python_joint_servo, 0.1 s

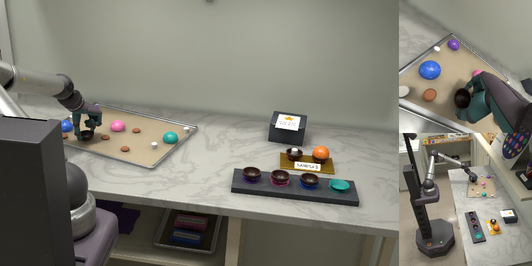R joints -67 53 -66 98 46 29 10, 590 153 31, 0 0 -100, 94 -34 0, 31, tips 15 14 124, 15 76 125, 7 44 73, -10 40 65, -21 39 59. Torso joints 615. Base. Camera -783 -416 763, 89 12 -45, 15 -99 4
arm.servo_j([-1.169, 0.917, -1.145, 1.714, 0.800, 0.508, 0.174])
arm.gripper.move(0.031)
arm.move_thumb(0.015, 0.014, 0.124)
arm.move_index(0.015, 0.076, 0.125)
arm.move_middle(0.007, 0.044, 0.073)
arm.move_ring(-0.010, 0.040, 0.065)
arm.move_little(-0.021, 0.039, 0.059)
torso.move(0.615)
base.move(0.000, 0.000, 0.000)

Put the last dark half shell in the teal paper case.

arm.servo_j([-1.178, 0.900, -1.167, 1.712, 0.784, 0.528, 0.175])
arm.gripper.move(0.016)
arm.move_thumb(0.016, 0.026, 0.123)
arm.move_index(0.016, 0.065, 0.123)
arm.move_middle(0.007, 0.044, 0.070)
arm.move_ring(-0.010, 0.040, 0.062)
arm.move_little(-0.020, 0.039, 0.056)
